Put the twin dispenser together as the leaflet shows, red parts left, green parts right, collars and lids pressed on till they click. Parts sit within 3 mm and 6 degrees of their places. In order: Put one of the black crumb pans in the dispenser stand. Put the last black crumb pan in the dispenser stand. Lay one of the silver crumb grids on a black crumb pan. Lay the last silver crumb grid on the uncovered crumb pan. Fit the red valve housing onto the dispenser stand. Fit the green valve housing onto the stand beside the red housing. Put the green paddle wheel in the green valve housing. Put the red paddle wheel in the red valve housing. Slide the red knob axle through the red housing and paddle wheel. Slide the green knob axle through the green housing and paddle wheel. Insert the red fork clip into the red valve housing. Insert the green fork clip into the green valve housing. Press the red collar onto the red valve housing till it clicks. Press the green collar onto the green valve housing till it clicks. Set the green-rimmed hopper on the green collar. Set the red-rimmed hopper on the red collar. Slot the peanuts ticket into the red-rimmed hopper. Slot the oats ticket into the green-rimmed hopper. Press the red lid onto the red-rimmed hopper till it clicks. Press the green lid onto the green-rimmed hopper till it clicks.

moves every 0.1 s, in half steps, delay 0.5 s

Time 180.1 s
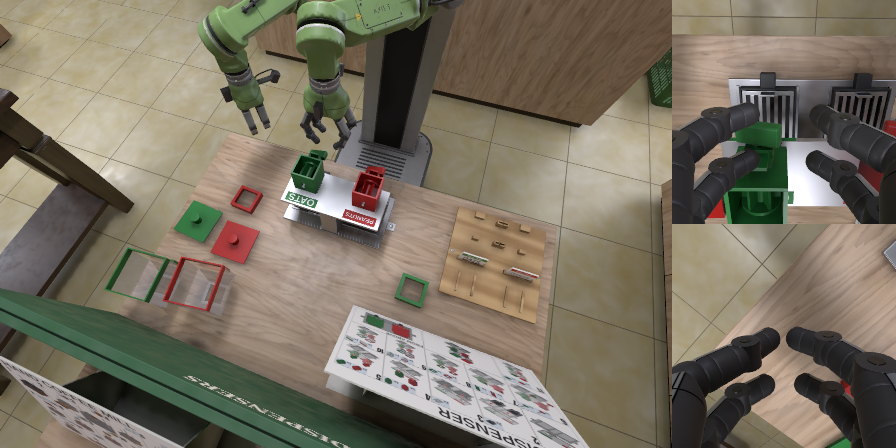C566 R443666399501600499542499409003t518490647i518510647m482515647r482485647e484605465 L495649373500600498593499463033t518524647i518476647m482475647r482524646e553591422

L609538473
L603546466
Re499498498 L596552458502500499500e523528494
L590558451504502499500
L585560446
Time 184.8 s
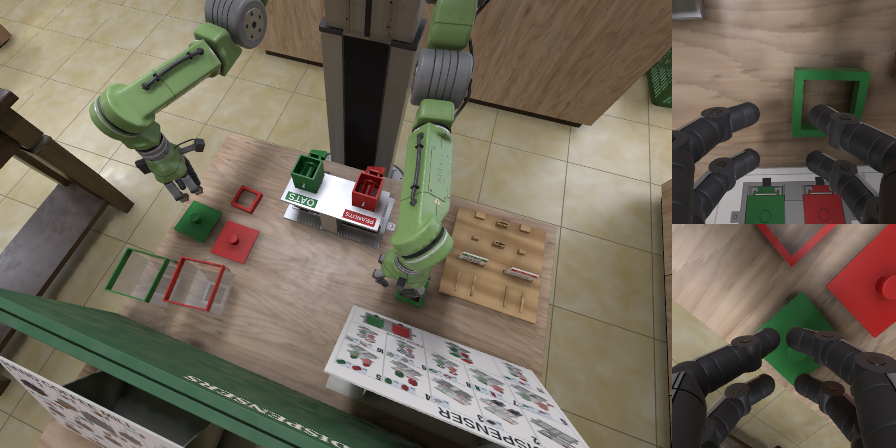C566 R406665349500600499542499409003t518490647i518510647m482515647r482485647e446604414 L531680293500600500592500460033t518524647i518476647m482475647r482524646e545607368

R539510512500472500500t500488500i500512500m500507500r500493500 L533492493t500511500i500490500m500490500r500511500
R559518517498458501500t500483500i500517500m500513500r500487500 L545498490498500501500t500515500i500485500m500485500r500515500
R571522518498450501500t500482500i500519500m500517500r500483500 L549508489t500517500i500482500m500482500r500518500
R577526523498446501500t500482500i500519500m500518500r500482500 L538518494500500500500t500517500i500482500m500482500r500518500
R575530523500446500500t500482500i500519500m500519500r500481500 L520520497
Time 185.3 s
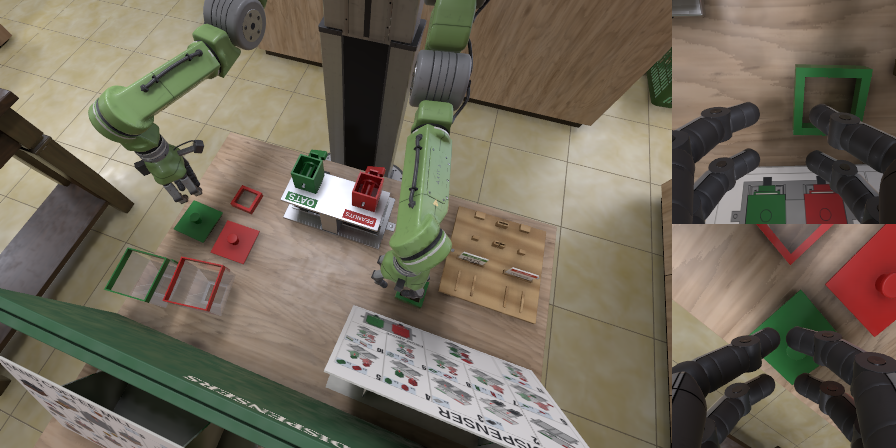C566 R405665349501600499542499409003t518490647i518510647m482515647r482485647e446604414 L531680293500600500592500460033t518524647i518476647m482475647r482524646e545607368

R564542524500450500500t500482500i500519500m500519500r500481500 L506516500
R554554523502456499500t500487500i500515500m500515500r500485500
R533556516501470498500 L499500502500500500500
R515548508499484498500
R503528503
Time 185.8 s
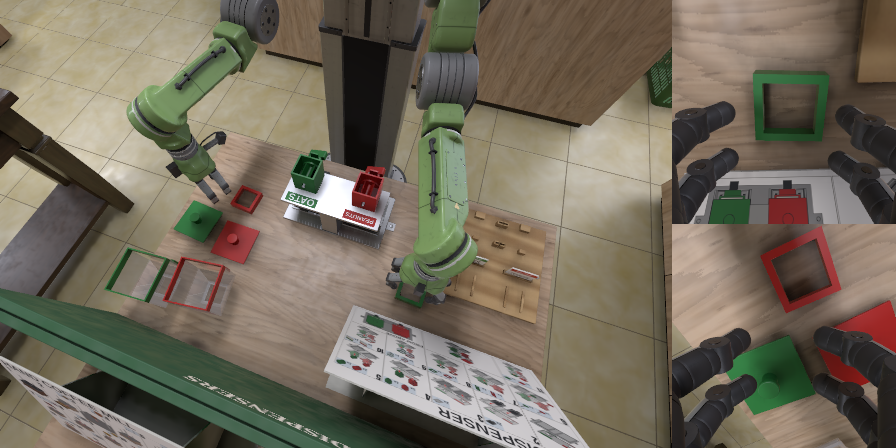C566 R420670353500600499572499430047t518468647i518531647m482531647r482469647e453608423 L540682291500600500592500460072t518545647i518456647m482456647r482544647e548607367

R502510501500498500500
R501500502
hold
L501498502
hold
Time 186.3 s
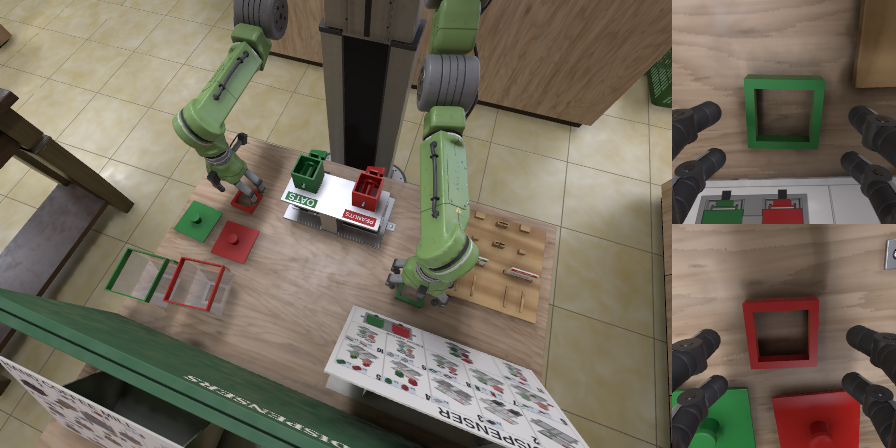C566 R431683357501600500591499458085t518450647i518551647m482551647r482449647e457612429 L541684291500600500592500460085t518551647i518450647m482449647r482551647e548607366

hold
R499498502
hold
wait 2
R499516502t500507500i500496500m500496500r500504500e498490494 L501514502t500493500i500504500m500504500r500495500e498488492
R497532503e498494492 L501532504e499490490
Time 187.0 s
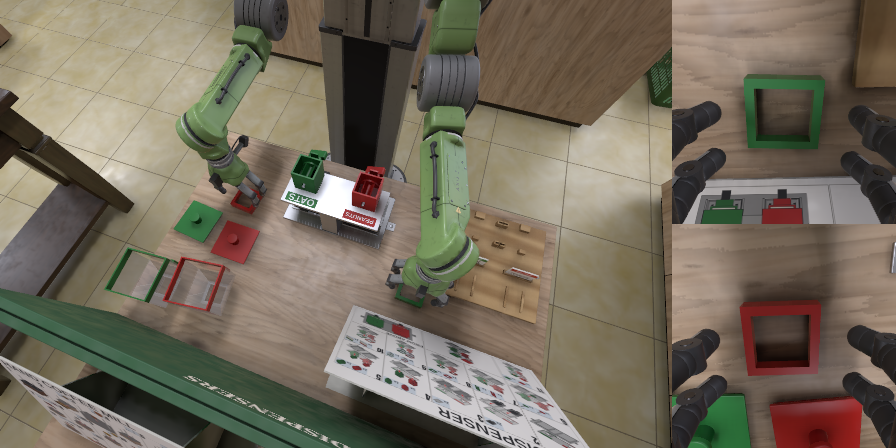C566 R431684357501600500591499458085t518449647i518551647m482551647r482449647e457612429 L541684290500600500592500460085t518551647i518450647m482449647r482551647e548607366

R498542501m500496500r500504500e498496494 L501540504r500495500e499500488
R500540500t500501500i500496500m500495500r500504500 L499540504t500499500i500504500m500504500r500495500
R500528500i500496500m500495500r500504500 L500526500i500504500m500504500r500495500
R501518502i500496500m500495500r500505500 L501518502t500499500i500504500m500504500r500495500
R501508504t500502500i500496500m500495500r500505500 L501506502t500497500i500504500m500504500r500495500
R501502502t500503500i500496500m500495500r500505500 Lt500496500i500504500m500504500r500495500
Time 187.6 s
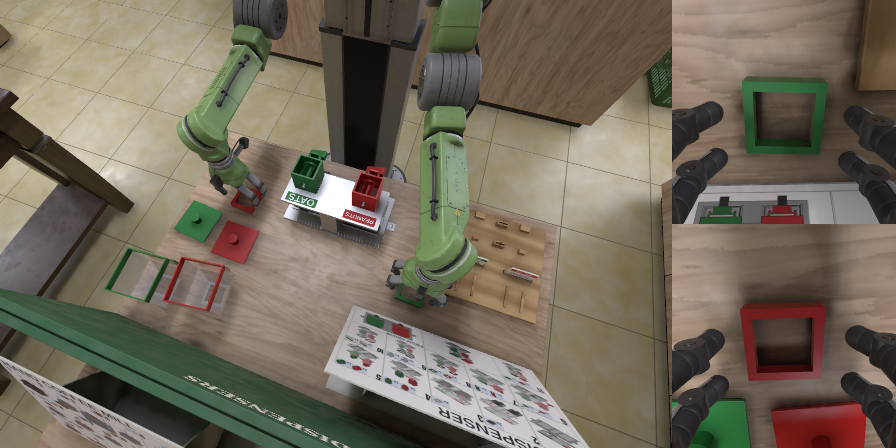C566 R431687357501600500591499458078t518454647i518548647m482549647r482451647e457610428 L541687290500600500592500460078t518546647i518452647m482452647r482548646e548605365

Rt500504500i500495500m500495500r500505500 Lt500495500i500505500m500505500r500495500
R501498502t500505500i500495500m500495500r500505500 Lt500495500i500505500m500505500r500495500
R501492502t500505500i500495500m500500499r500500499 L500492500t500495500i500500499m500500499r500500501
R501484502t500500499i500499500m500499500r500501500 L500484500t500494499i500509499m500509499r500491499
R501474502t500513497i500480496m500479496r500520496 L501472502t500480496i500529493m500529493r500471493
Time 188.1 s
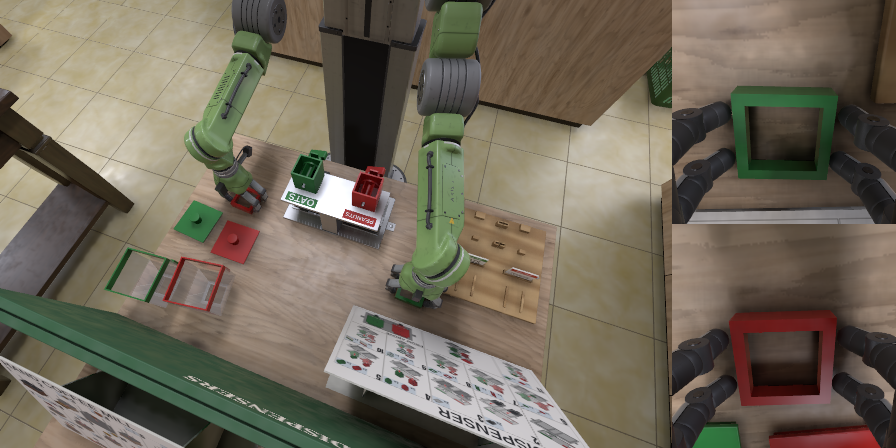C566 R431694357501600500591499458072t518456647i518543647m482542647r482457647e456611427 L541694291500600500592500460071t518543647i518457647m482457647r482541646e548607364

R501466502t500527493i500461487m500460488r500540488 L499466504t500468490i500547483m500547483r500454482
R499464502t500537488i500449478m500448478r500552478 L499464502t500464487i500552478m500552478r500449477
R499468502m500450478e501502502 L501468502i500551479m500550479r500450478e500494500
R501482502m500450479e500504500 L501482502e499498498
Rr500550479
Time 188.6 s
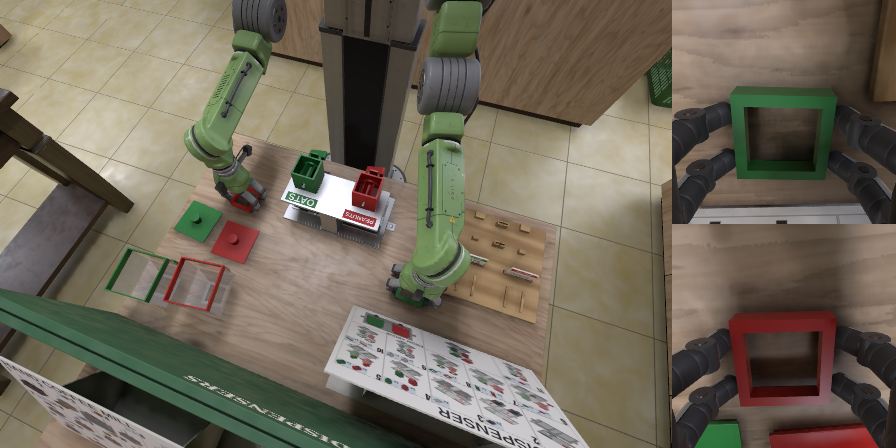C566 R431692357501600500591499458064t518460647i518539647m482540647r482460647e456611428 L541692291500600500592500460062t518538647i518460647m482460647r482538647e548607365

hold
L501498502
R502494501 L503494503
R511472495 L521476509
R523446485502502501500 L542458518500498500500
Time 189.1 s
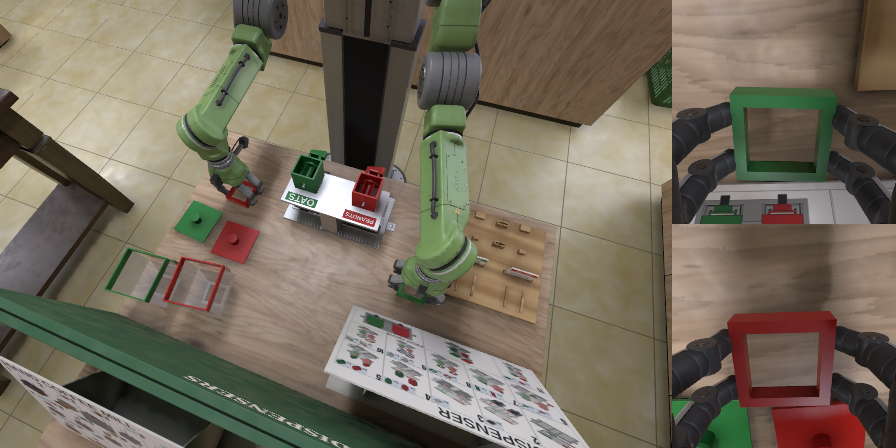C566 R431685357500600500591499458059t518462646i518537646m482537646r482462646e457611429 L541685291500600500592500460059t518536646i518461646m482461646r482536646e548606366

R537422477504502501500 L565438526
R549408474506504500500 L578426529
R556400468504504501500 L584418529
R559402465 L585418531502498499500
R565406464501502502500 L585418531
